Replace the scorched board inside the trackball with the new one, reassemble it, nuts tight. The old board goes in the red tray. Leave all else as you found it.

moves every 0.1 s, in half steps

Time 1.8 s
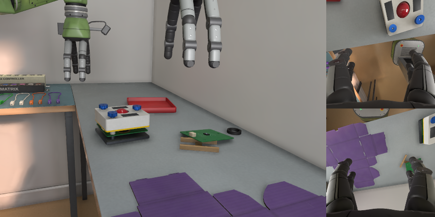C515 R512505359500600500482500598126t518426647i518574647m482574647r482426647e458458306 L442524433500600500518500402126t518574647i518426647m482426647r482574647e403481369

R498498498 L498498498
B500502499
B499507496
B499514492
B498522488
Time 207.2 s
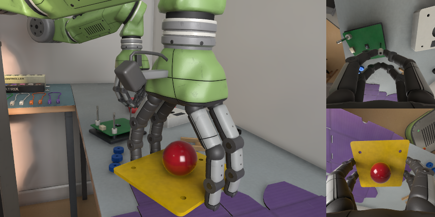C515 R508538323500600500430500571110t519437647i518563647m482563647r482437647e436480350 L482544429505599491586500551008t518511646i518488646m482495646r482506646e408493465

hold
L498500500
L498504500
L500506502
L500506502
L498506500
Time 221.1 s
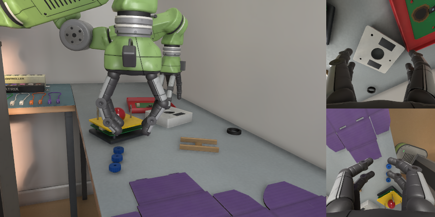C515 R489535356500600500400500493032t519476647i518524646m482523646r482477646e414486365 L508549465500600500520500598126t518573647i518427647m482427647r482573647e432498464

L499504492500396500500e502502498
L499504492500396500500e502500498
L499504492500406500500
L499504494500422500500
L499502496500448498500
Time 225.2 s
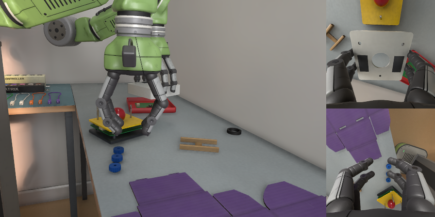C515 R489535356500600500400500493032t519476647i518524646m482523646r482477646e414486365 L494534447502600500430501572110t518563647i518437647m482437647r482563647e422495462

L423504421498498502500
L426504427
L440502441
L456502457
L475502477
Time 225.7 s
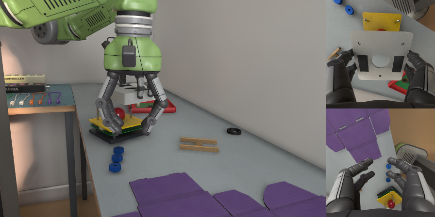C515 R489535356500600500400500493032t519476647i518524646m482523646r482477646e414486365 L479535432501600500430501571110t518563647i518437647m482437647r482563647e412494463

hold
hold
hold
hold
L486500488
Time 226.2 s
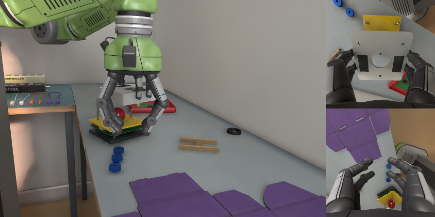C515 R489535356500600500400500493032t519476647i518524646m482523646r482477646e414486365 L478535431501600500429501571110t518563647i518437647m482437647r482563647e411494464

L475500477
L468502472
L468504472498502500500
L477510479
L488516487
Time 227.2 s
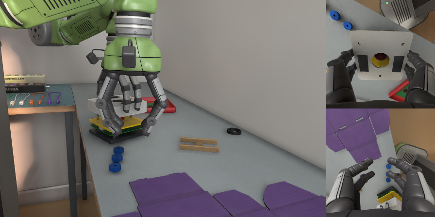C515 R489535356500600500400500493032t519476647i518524646m482523646r482477646e414486365 L471543425500600499430501572110t518563647i518437647m482437647r482563647e408496466

L498520500
L498512500
hold
hold
hold
L498504500
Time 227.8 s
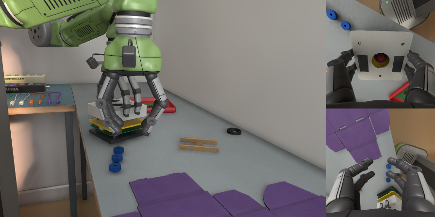C515 R489535356500600500400500493032t519476647i518524646m482523646r482477646e414486365 L471546424500600499430501571110t518563647i518437647m482437647r482563647e407497466

L498508500
L498510502
L500508500
L500504500
L498500500
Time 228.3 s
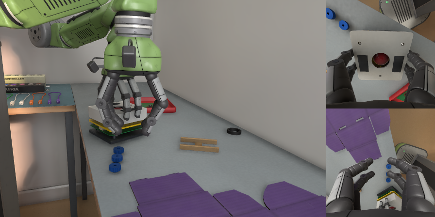C515 R489535356500600500400500493032t519476647i518524646m482523646r482477646e414486365 L471548425500600499430501572110t518563647i518437647m482437647r482563647e407497466

hold
hold
L498502500
L500504500502500500500
L500504500
L498506500
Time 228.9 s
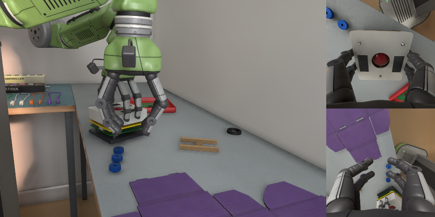C515 R489535356500600500400500493032t519476647i518524646m482523646r482477646e414486365 L471549425500600500430500572110t518563647i518437647m482437647r482563647e408497466

L498506500
L498506500
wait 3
L498500500t500491501i500515502m500516502r500485502
L498502500t500499500i500500501m500500501r500500501
Lt500501500i500499500m500499500r500501500
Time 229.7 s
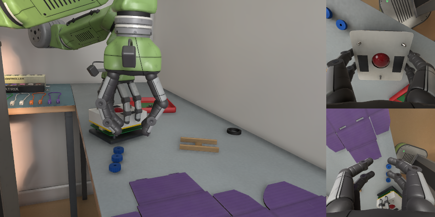C515 R489535356500600500400500493032t519476647i518524646m482523646r482477646e414486365 L471550425500600500430500572114t518565647i518435647m482435647r482565647e407498466

L498500500t500501500i500499500m500499500r500501500
L498498500t500502500i500499500m500499500r500501500
R499498504 L498496500t500502500i500498500m500498500r500502500
R493498521502500500500 L498478502t500507500i500493500m500493500r500507500
R483500542506500501500 L500456502r500506500e507496495
R475500570510500501500 L511440509e515494490
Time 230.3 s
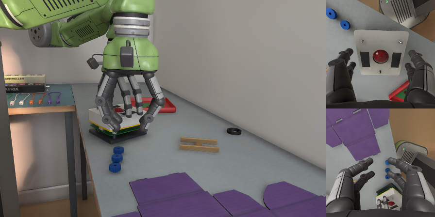C515 R487535363499600503400500493032t519476647i518524646m482523646r482477646e412487366 L472544425500600500430500572126t518573647i518428647m482428647r482573647e408497466

R470500593514500500500 L527438521i500499500m500499500e522492485
R465500603516500500500 L552458542
R465504603516500502500 L570482561
R466516599516500502500 L569496580
R471530590516500502500 L556498594
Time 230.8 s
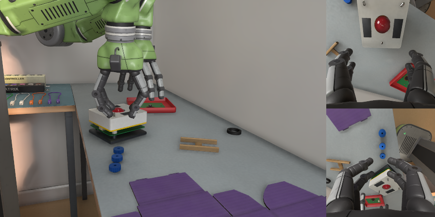C515 R479538389499599516400500493032t519476647i518524646m482523646r482477646e405490369 L487537440500600499430500572126t518573647i518427647m482427647r482573647e416496462

R478554563 L541498602
R487574536506500501500 L528496605
R492574515504500499500 L518498609
R496556502 L512496609
R500530498 L508496610
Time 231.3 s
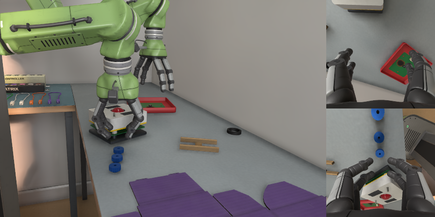C515 R477554397498598520400499493032t519476647i518524646m482523646r482477646e402495370 L494536468500600499430501572126t518573647i518427647m482427647r482573647e420496464

R500512498 L506498610
L508498612
L508496612
L508496608
L505496602
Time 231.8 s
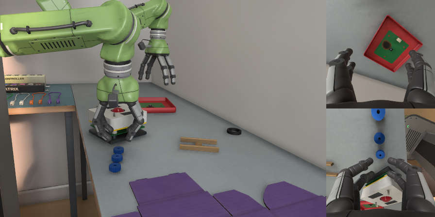C515 R477555396498598520400500493032t519476647i518524646m482523646r482477646e402495370 L496536497500600499430501572126t518573647i518427647m482427647r482573647e427495469

L503496582
L502498558
L500498530
hold
hold
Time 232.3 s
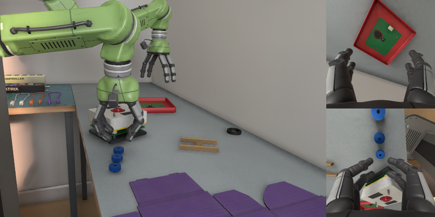C515 R477555397498598520400500493032t519476647i518524646m482523646r482477646e402496370 L497535508500600499430500572126t518573647i518427647m482427647r482573647e432494474

hold
hold
hold
R498480500
R498460498
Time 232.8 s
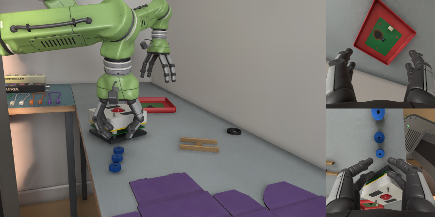C515 R477552397499598520400500493032t519476647i518524646m482523646r482477646e402495370 L497535508500600500430500572126t518573647i518427647m482427647r482573647e431494474

R498440498
R498430498500496500500
R496432499500474500500
R492450499500450500500
R492488499500434502500
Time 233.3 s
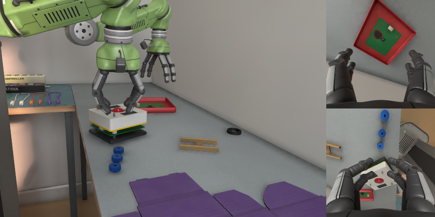C515 R476537396494598519405501469032t519476647i518524646m482523646r482477646e404491370 L497535508500600500430500572126t518573647i518427647m482427647r482573647e431494474

R492530497500430502500
R494560497500450500500
R496570497502476500500
R496564497500492500500
R498548498
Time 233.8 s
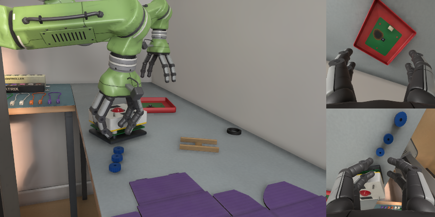C515 R475553396487598516419499442032t519476647i518524646m482523646r482477646e407492371 L497535508500600500430500572126t518573647i518427647m482427647r482573647e431494474

R498524500
R498506498
hold
hold
R498514498
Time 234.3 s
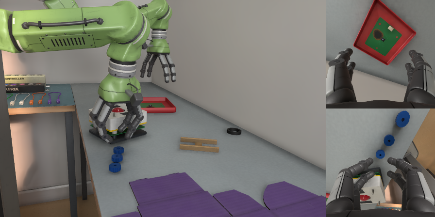C515 R475555396488598516419499442032t519476647i518524646m482523646r482477646e407493371 L497535508500600500430500572126t518573647i518427647m482427647r482573647e431494474

R498526500
R498528500
R498522498t500503500i500498500m500498500r500502500
R498518498t500505500i500495500m500496500r500504500
R498514498t500505500r500504500
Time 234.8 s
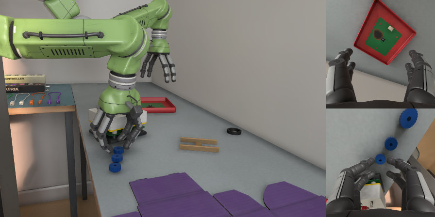C515 R475561396487598516419499442025t519480647i518521646m482521646r482479646e407494371 L497535508500600500430500572126t518573647i518427647m482427647r482573647e431494474

Rt500505500i500495500m500496500r500504500
Rt500505500i500495500m500496500r500504500
Rt500499500i500501500m500496500r500504500
R498500498i500500499m500496500r500504500
Rm500496500r500504500
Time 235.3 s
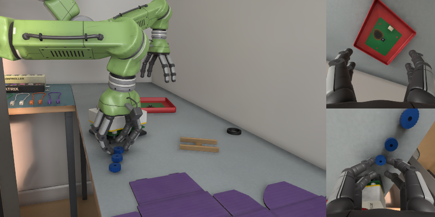C515 R475562396488598516419499442023t519481647i518520646m482515646r482485646e407494371 L497535508500600500430500572126t518573647i518427647m482427647r482573647e431494474

Rm500496500r500504500
Rm500496500r500504500
Ri500501500m500496500r500504500
Rm500496500r500504500
Rm500496500r500505500
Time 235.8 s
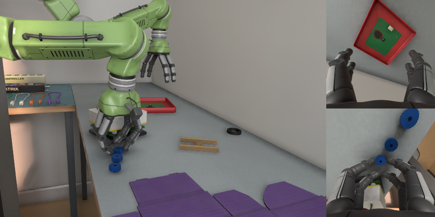C515 R475562396488598516419499442024t519481647i518521646m482510646r482490646e407494371 L497535508500600500430500572126t518573647i518427647m482427647r482573647e431494474

Rm500496500r500505500
Rm500495500r500505500
Rt500503499i500496499m500497498r500503498
Rt500510497i500487496m500488494r500512494
Rt500515494i500479492m500480489r500520489
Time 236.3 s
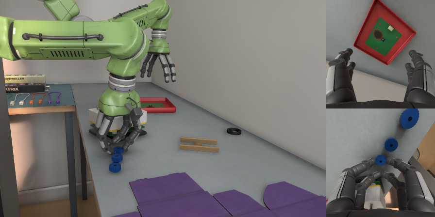C515 R475562396488598516419499442020t519483646i518519646m482506646r482495646e407494371 L497535508500600500430500572126t518573647i518427647m482427647r482573647e431494474

Rt500516494i500478491m500479489r500521488
Rm500479489
R498496500
R498478500
R498458498502498500500
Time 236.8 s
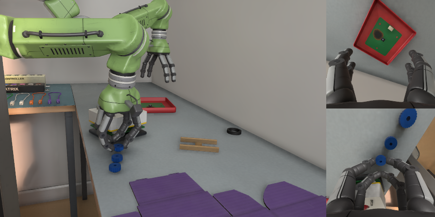C515 R475559396488598517419500442018t519484646i518518646m482505645r482495645e407494371 L497535508500600500430500572126t518573647i518427647m482427647r482573647e431494474

R496436501502492500500
R495422505500480500500
R487418510498454500500
R482424516500428500500
R480444519500408502500
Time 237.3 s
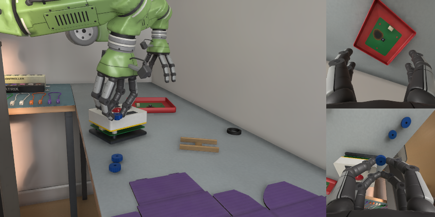C515 R472540398483598511448500415018t519484646i518518646m482505645r482495645e408488372 L497535508500600500430500572126t518573647i518427647m482427647r482573647e431494474

R479466521500398502500
R480486521500396502500
R482496518500398500500
R484502518500398500500
R486504518500400500500
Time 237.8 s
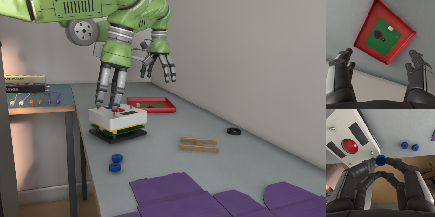C515 R468538403481598491539500408018t519484646i518518646m482505645r482495645e409479376 L497535508500600500430500572126t518573647i518427647m482427647r482573647e431494474

R492502515502414500500e495480511
R494502513502436500500e495474507 Le504506501
R495500507500466500500
R496500501500488500500
R500498498
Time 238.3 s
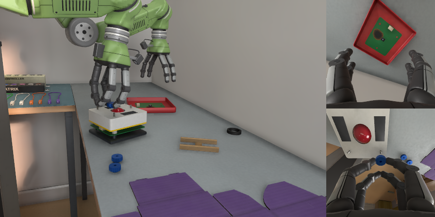C515 R467538406485598485572500430018t519484646i518518646m482505645r482495645e408474378 L497535508500600500430500571126t518573647i518427647m482427647r482573647e432495474

hold
hold
R501506504
R503512508
R503514508
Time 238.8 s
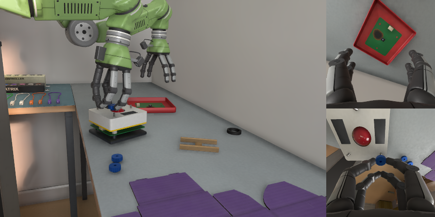C515 R468540407485598485571500430018t519484646i518518646m482505645r482495645e409475379 L497535508500600500430500572126t518573647i518427647m482427647r482573647e432495474

R502512504
R500510500
R498510498 L498498498
R498508500
R498508500
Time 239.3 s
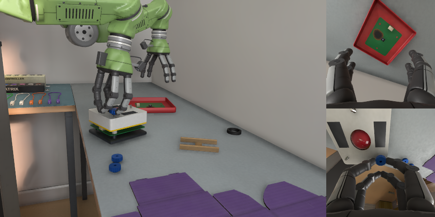C515 R468543407485598485571500430018t519484646i518518646m482505645r482495645e410477379 L497535508500600500430500572126t518573647i518427647m482427647r482573647e432495474

R498506498
R498502498
hold
hold
R495500505500548500500t500513494i500481492m500482490r500519490
R491500509500598500500t500512495i500482493m500483491r500517491
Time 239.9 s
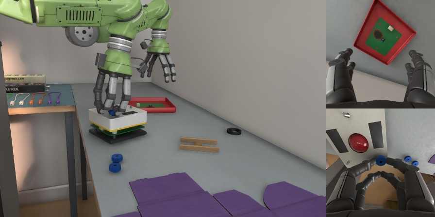C515 R467543408482598489553500415018t518484646i518518646m482505645r482495645e410477379 L497535508500600500430500572126t518573647i518427647m482427647r482573647e432495474

R493502511500620500500t500511496i500483494m500484492r500516492
R496504513500620500500t500510496i500484494m500485492r500515492
R498504512500620500500i500485495m500486493r500515493
R502502512500620500500r500514493
R504502512500622500500t500509496
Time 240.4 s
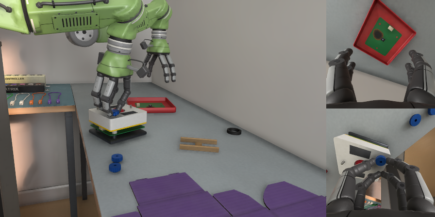C515 R468544412482598511448500414019t518483646i518518646m482506645r482495646e408485376 L497535508500600500430500572126t518573647i518427647m482427647r482573647e432495474

R507504509500622500500
R509504507500622500500i500486495
R511502505500620500500t500509497m500487494
R510502501500620500500
R510502499502620500500
